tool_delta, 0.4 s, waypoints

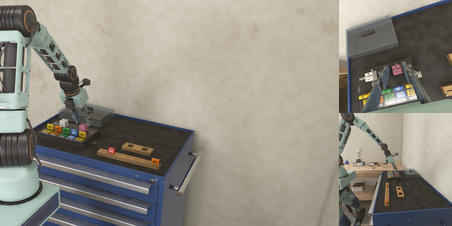R -327 660 1418, 13 89 44, 95 1 -31, 44. Base. Camera 1700, 3 39 92, 100 -9 0

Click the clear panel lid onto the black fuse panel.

R577465509500500500536 B500500500
